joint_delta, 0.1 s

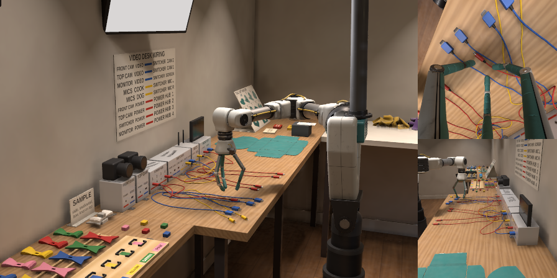R joints 90 54 -90 122 89 -91 61, 502 -205 55, -4 -1 -100, 99 12 -4, 41, tips 0 -40 200, 17 10 199, -17 10 200. Torso joints 342. Base. Camera -145 1704 717, 35 -91 -22, -93 -36 0

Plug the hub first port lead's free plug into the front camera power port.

R473520492532465526622501t500500500i500500499m500500500 B500500500
